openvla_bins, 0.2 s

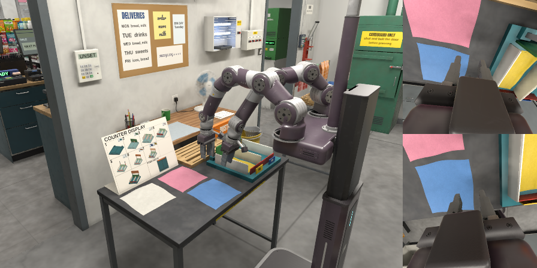R 128 142 1497, -18 85 50, 65 -28 70, 40. L 27 112 1581, 0 93 38, 65 -29 71, 40. Base. Camera 832, -1 -93 -37

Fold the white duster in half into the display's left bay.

127 128 128 128 128 128 109 127 129 128 128 128 128 107 143 161 128
